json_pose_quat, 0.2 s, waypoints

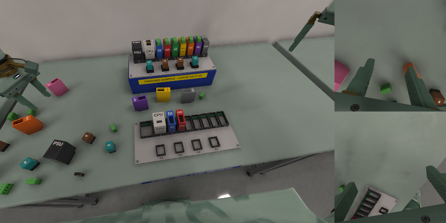R 452 -469 251, 0 0 -100, -70 -71 0, 110. L 505 393 110, -1 0 -100, -94 35 1, 50. Base. Head -7 55. Camera 155 -9 469, 57 -7 -82, -12 -99 0
{"right": {"position": [0.452, -0.469, 0.251], "rotation": [0.002, -0.924, 0.381, 0.001], "gripper": 0.110}, "left": {"position": [0.505, 0.393, 0.110], "rotation": [0.004, 0.569, -0.823, -0.003], "gripper": 0.050}, "base": [0.000, 0.000, 0.000], "head": [-0.121, 0.961]}

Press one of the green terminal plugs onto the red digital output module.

{"left": {"position": [0.518, 0.449, 0.101], "rotation": [0.002, 0.700, -0.714, -0.006]}}
